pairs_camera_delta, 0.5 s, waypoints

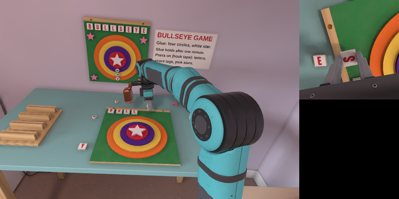R 4 39 989, 10 85 51, 0 52 -86, 31. Camera 600, 8 -85 -52

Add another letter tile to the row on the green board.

position x=-46 y=+26 z=+7 rotation rx=+0.1 ry=-1.2 rz=-0.2 grip=-30
